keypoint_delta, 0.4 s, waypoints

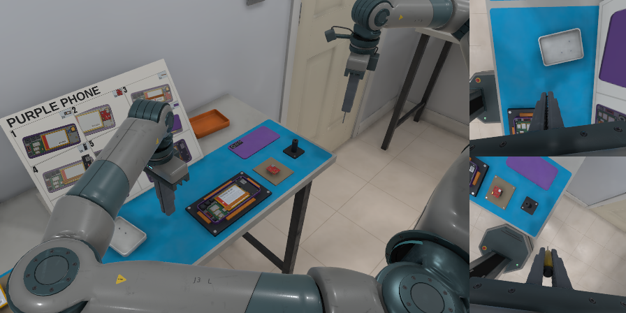R 322 546 848, 0 100 0, 41 0 91, 14. L -157 647 554, 0 100 0, -77 0 63, 3. Base. Camera 1545, 0 66 75, 100 0 0

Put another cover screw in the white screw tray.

R500500501507501512495501486 L402507446495500502503500497 B500500500
